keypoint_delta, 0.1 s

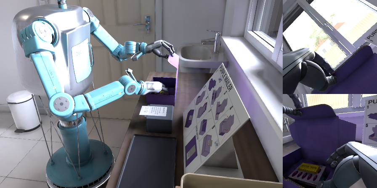R 56 505 1003, 14 67 73, 99 -12 -8, 50, tips 15 14 124, 21 79 126, 4 79 125. L 141 356 1114, 79 59 -15, -58 81 11, 0, tips 16 -41 123, 21 -54 124, 5 -55 124. Base. Camera 586, -2 46 89, 100 4 0

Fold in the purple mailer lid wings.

R500502499495501499504500499t495498500i500500500m500500500 L505491500490511501492512500t500501500i500499500m500499500 B500500500
